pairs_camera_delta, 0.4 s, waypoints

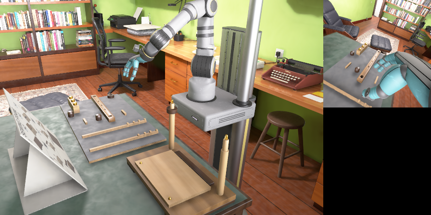R -141 -135 1144, -39 90 18, -47 -37 80, 54, tips 12 6 105, 20 72 105, 6 73 105. Base. Camera 620, 0 -91 -42

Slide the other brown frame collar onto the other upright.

position x=-39 y=-36 z=+164 rotation rx=+0.2 ry=+24.2 rz=+11.4 grip=+1 thumb thumb_x=+0 thumb_y=+0 thumb_z=+0 index index_x=+0 index_y=+0 index_z=+0 middle middle_x=+0 middle_y=+0 middle_z=+0 | base forward=+0 left=+0 turn_left=+0.0
